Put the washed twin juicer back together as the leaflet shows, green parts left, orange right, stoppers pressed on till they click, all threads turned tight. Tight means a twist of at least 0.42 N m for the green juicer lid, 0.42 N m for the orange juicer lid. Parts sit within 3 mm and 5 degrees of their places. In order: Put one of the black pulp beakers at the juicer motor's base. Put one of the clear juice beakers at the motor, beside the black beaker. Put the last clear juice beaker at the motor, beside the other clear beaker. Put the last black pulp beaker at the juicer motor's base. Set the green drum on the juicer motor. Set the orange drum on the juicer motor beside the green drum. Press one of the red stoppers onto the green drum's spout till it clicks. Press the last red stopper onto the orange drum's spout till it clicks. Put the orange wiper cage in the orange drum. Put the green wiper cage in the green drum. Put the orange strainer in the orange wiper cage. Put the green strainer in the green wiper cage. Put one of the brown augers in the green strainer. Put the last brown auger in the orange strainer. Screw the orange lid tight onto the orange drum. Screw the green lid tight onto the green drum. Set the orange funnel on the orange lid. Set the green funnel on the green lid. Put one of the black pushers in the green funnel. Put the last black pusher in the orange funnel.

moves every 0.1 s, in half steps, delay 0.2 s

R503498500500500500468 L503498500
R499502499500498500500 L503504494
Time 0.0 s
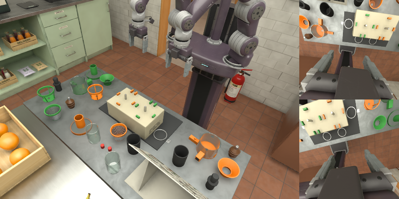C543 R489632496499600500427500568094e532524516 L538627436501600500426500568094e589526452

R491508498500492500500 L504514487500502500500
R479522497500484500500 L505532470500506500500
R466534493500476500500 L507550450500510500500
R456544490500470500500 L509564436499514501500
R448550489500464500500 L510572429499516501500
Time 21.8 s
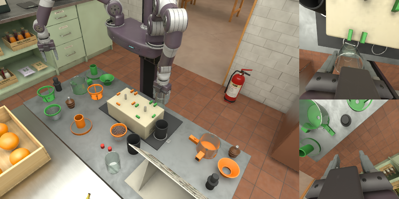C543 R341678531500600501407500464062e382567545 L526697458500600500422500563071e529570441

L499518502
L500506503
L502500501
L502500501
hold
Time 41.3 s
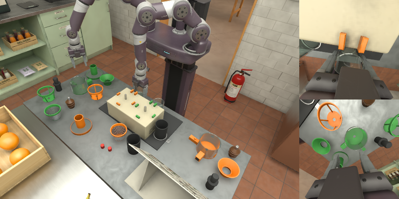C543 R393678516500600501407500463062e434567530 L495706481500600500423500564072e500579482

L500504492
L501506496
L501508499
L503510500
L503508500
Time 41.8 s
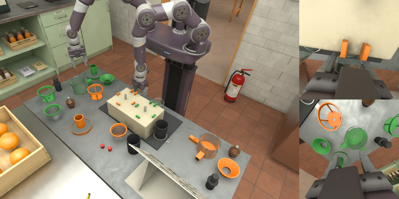C543 R393678516500600501407500463062e434566530 L494708479500600500423500564072e500580480

L503504500
L503498500
hold
hold
hold
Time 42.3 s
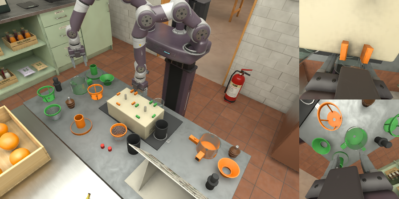C543 R393678516500600501407500463062e434567530 L494709479500600500423500564072e500582480

hold
hold
L503498500500500500513
hold
hold
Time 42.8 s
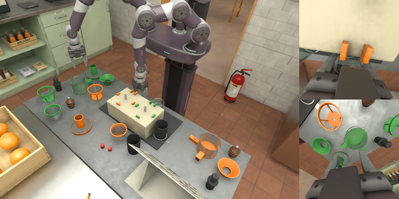C543 R393678516500600501407500463062e434566530 L494709479500600500423500564072e500582480

hold
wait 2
L506486505
L509470511
L512446514
Re501502501 L513424509500498500509e515428508
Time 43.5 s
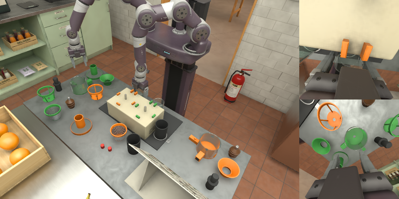C543 R392678516500600501407500463062e434567530 L495707479500600500423500563085e500581480

L509408490500496500500
L502404464500492500500
L499422435501484499500
L497446411500480497500
L495468395499476499500
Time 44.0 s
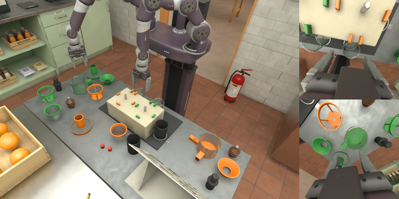C543 R393678516500600500407500463062e434567530 L496686476499600500420499560094e507561479

L493480389499474499500
L494486384500474500500
L494488384500474500500
L495488386499474499500
L495488386499474499500
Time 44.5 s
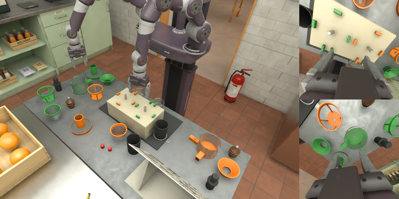C543 R392678516500600501407500463062e434567530 L493679448499600501409499541094e515555462

L495488386497474500500
L494490384497472500500
L494496384497472500500
L496510388497474500500
L496534394497476500500
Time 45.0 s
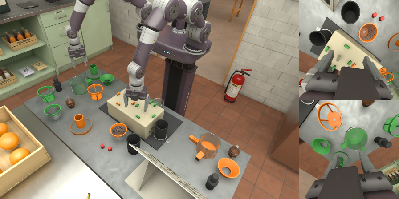C543 R393678516500600500407500463062e434567531 L491676418500600501402500517094e520560446

L496554402497478500500
L497562419497482500500
L498562439499486501500
L499548459499490501500
L502532474497494500500
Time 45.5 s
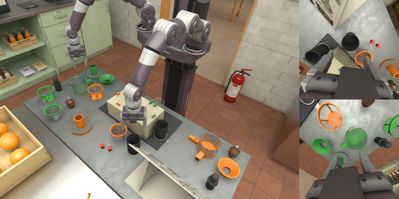C543 R393678516500600501407500463062e434567531 L489688393500600501400500498094e520579432

L502516489
L501508496
hold
hold
hold
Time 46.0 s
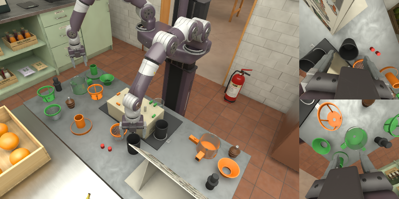C543 R393678516500600501407500463062e434567531 L489694389500600500400500495094e520589429

L504514501
L506532503
L504552501
L503562500
L503558503
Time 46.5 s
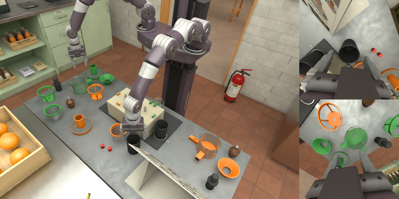C543 R393678516500600501407500463062e434567531 L489699389500600500400500495094e520593429

L501540501
L501520501
L501508501
hold
hold
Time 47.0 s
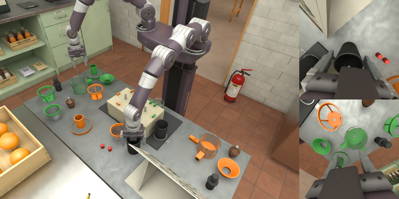C543 R393678516500600501407500463062e434567531 L489711389500600500400500495094e520605429

L503498500500500500460
L503498500500500500460
L501498501499500501460
L501498501499500501490
L501498501500500500490
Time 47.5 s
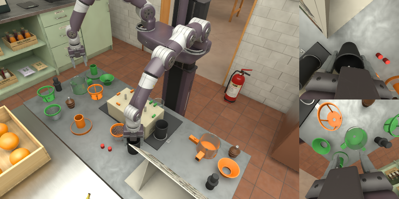C543 R393678516500600501407500463062e434567531 L489711389500600500400500495071e520605429

L503498500500500500490
hold
hold
L503498503
hold
hold
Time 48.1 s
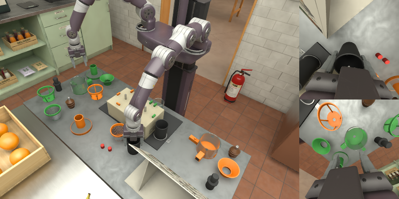C543 R393678516500600501407500463062e434567531 L489711388500600499400500495071e520605429

hold
L501486501
L501468501
L501440501
L502416504503498500500
L493402510503496500500
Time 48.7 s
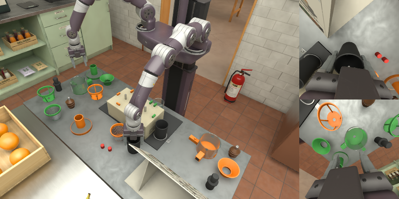C543 R393678516500600501407500463062e434567531 L489708389500600499400500495071e520602429

L484396521500494500500
L472400534501490499500
L463410547501486499500
L452424559503482500500
L446440569503478500500
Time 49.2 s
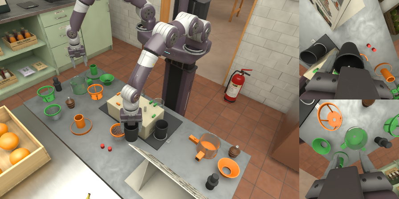C543 R393678516500600501407500463062e434567531 L486684393500600499401500490071e519580433

L440462581501474501500
L441482589501474501500
L444494592501474501500
L448498596501472501500
L453498597501472501500
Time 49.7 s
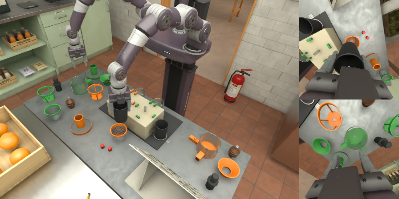C543 R393678516500600501407500463062e434567531 L471671411500600500405500470071e513568445

L457498599501474501500
L461500603501474501500
L466500604501472501500
L470500605501472501500
L477500606501474501500
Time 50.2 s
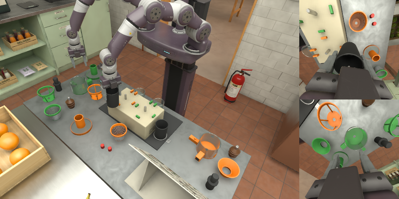C543 R392678516500600501407500463062e434567530 L458671437500600500415500447071e505566460

L481498607503474500500
L485498603503474500500
L490502585500480500500
L495512565500486500500
L499540537501492501500
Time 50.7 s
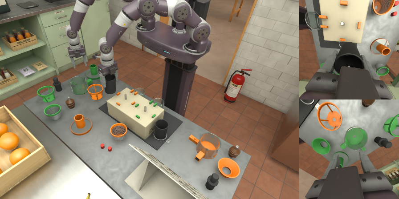C543 R392678516500600501407500463062e434567530 L451671466500600500432500427071e500565476

L501568511
L501590499
L501600499
L503592500
L503576500
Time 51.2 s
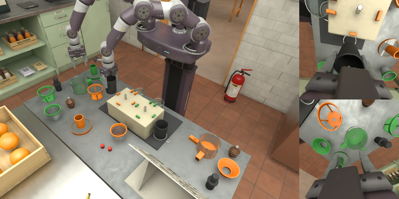C543 R393678516500600501407500463062e434567530 L450685475501600500437500422071e496575481

L501552499
L503534497
L503518497
hold
L503500500
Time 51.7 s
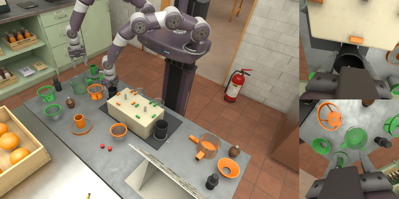C543 R392678516500600501407500463062e434566530 L450704475500600500437500422071e492591480

hold
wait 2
L504500498
L507502498
L510504495
L510506495
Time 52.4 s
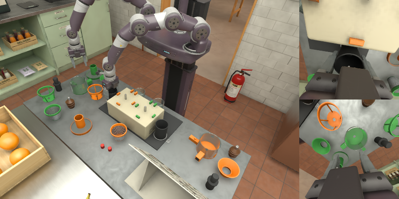C543 R392678516500600501407500463062e434567530 L450705474500600500437500423071e492592480

L508506497
L507508498
L504508498
L503510500
L501508501
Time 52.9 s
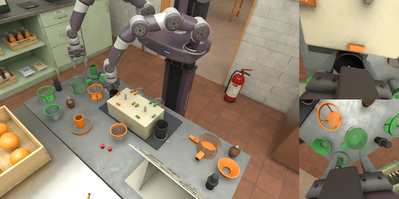C543 R392678516500600501407500463062e434567530 L451708473500600500437500423071e492593479

L503508500
L503498500
hold
hold
hold
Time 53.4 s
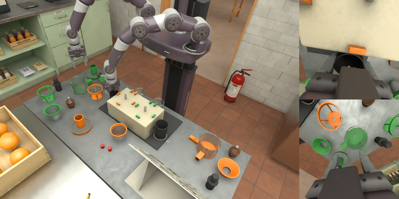C543 R393678516500600501407500463062e434567530 L451709473500600500437500423071e492595479

hold
hold
L503498500500500500514
hold
hold
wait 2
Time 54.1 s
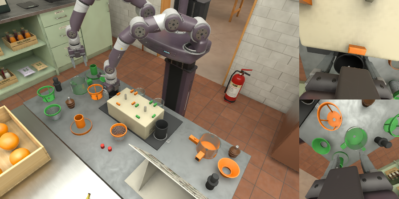C543 R392678516500600501407500463062e434567530 L451709473500600500437500423085e492595479

hold
L499484504
R503498500 L496466507
R501506496 L493440507
R497518489 L496416504500500500477
R489538479 L508398497
R483552471 L525396487
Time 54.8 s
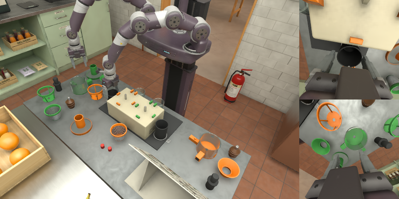C543 R392679516500600501407500463062e434567530 L450700474499600500437500423085e493589480

R483556468 L545414474
R484548472499498501500 L563442463
R491534481 L583472453
R495520488 L595490446500502497500
R498510493 L600498442
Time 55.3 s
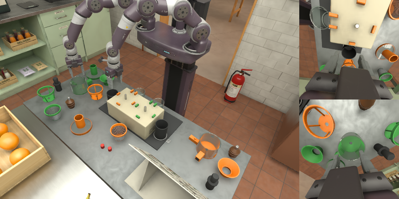C543 R387692509501600501408501462062e430581525 L460679468499600500437499423062e500566478

L602502441
L602502441499502499500
L602502441
L602502441
L605502441500502497500
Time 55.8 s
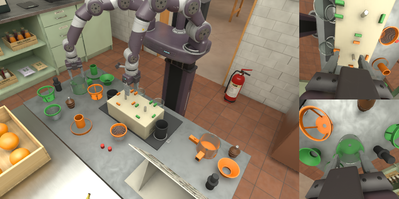C543 R387695507500600500408500462062e429585525 L486679453499600500435499424062e511558466

L602500441
L602500441499502499500
L603502439
L603502439
L605502441500502497500
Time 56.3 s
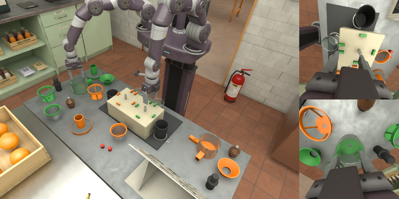C543 R387695507500600500408500462062e429585525 L512679438499600500434500425062e525555452

L605502441
L603502439
L603500439499502499500
L603500442
L603502442
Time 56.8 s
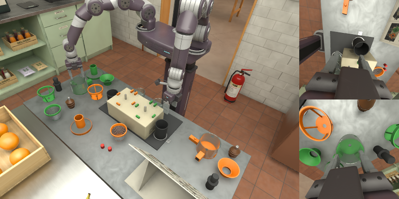C543 R387695507500600500408500462062e429585525 L538680422499600500433500425062e543554438

L603502442
L602500441500502497500
L602500441
L603504442
L599512444499502499500
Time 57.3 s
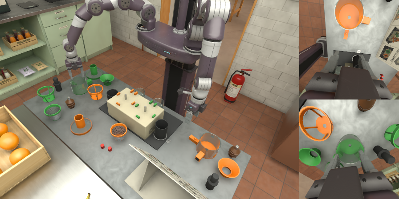C543 R387695507500600500408500462062e429585525 L564680406499600501432500426062e564557430

L588524450
L570544461
L552558472
L533552484
L519536491
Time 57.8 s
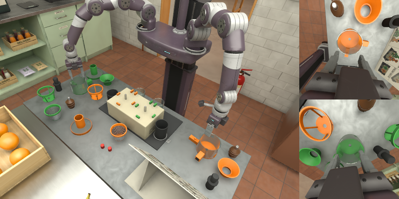C543 R387695507500600500408500462062e429585525 L586688393499600501432500427062e580566424

L511518497
L506508500
L501502501499502499500
hold
hold
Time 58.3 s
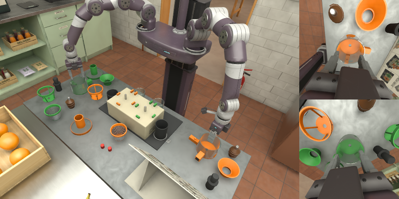C543 R387695507500600500408500462062e429585525 L590695391499600501431500427062e584574421

hold
hold
R500500503 L500498503
L499496504
hold
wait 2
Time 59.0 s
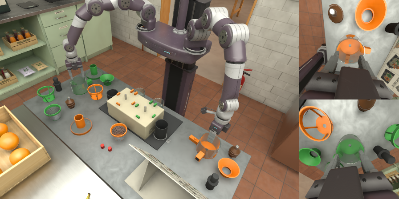C543 R387695507500600500408500462062e429586525 L589695391500600500431500428062e584574421

R497508503
R495522506
R495536509
R495546509
R497540506
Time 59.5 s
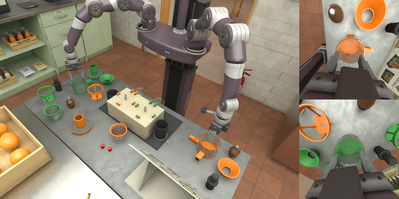C543 R386698508500600500408500462062e429588525 L589695391500600500431500428062e583574421

R500526503
R501512501
R501504501499500501528
R501502501
hold
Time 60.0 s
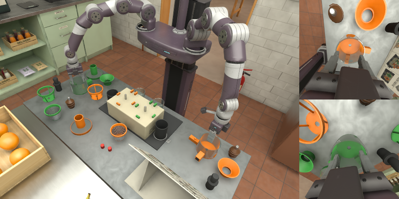C543 R385706509500600500408500462062e427596525 L589695391500600500431500428062e583574421

hold
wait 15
R500488503
R501468501
R504436496500504500500
R512412489500506500500
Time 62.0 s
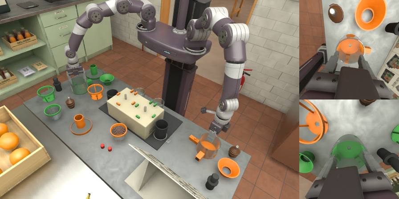C543 R386706509500600500408500462082e428596525 L589695391500600500431500428062e583574421

R522400479500510500500
R531398469501514499500 L501500501
R540402458501518499500
R550412451500522500500
R562430440500526500500
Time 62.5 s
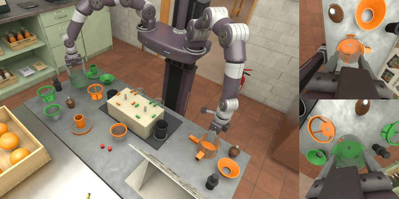C543 R390684504500600500405500469082e433576523 L589695391500600500431500428062e583574421

R573450434500530497500
R579466431500532497500
R583476429500534500500
R586480429500536500500
R587482433501534499500
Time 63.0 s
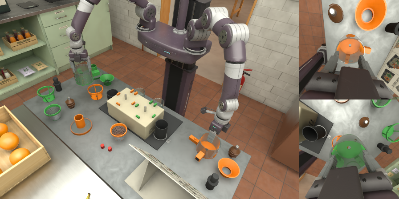C543 R407668488500600500400500494082e445561515 L589695391500600500431500428062e583574421

R589482435500534497500
R590480436499536499500
R593480439500536500500
R595482440500534500500
R593482441499534499500
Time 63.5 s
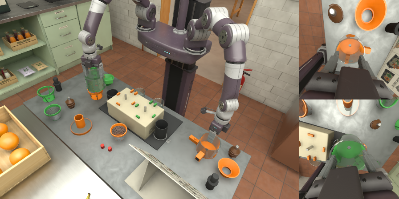C543 R430664469500600500404500527082e460556505 L589695391500600500431500428062e583574421

R595482443499536499500
R596480444500536500500
R599480447500534500500
R598480451499534499500
R599482452499534499500
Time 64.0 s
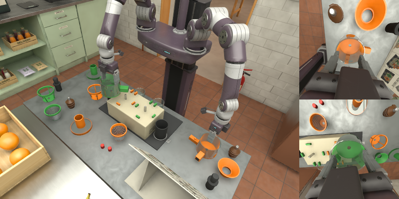C543 R455660453499600500418499557082e475554497 L589695391500600500431500428062e583574421

R601482454499534499500
R602482455499534499500
R603484458499534499500
R597494464500532500500
R582514472499528499500
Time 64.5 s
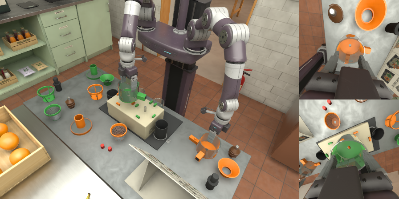C543 R482656439500600500439500580082e490554492 L589695391500600500431500428062e583574421

R563534478499520499500
R540536488499514499500
R524528495499508499500
R513514498
R504504501
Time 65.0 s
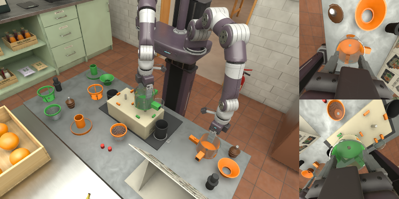C543 R501661432499600500459499591082e501561486 L589695391500600500431500428062e583574421

hold
R500498503
hold
hold
hold
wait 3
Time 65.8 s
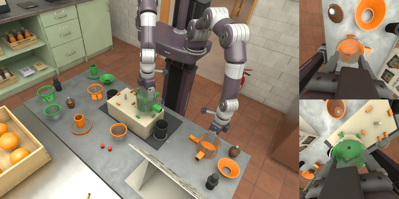C543 R502664431500600500460500592082e501563485 L589695391500600500431500428062e583574421

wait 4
R499498501
R499500499500502500500
R497504497
R496504496500502500500
R499506499
R500508503
R500508503
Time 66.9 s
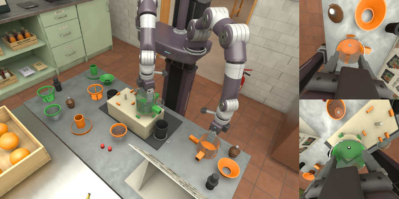C543 R502665430500600500461500592082e501565484 L589695391500600500431500428062e583574421

R500506503
R500508503
R500508503
R500508503
R500508503
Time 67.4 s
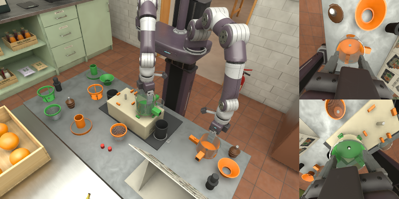C543 R502669430500600500461500592082e501567483 L589695391500600500431500428062e583574421

R500508503
R500508503
R500508503
R499508504
R500510503
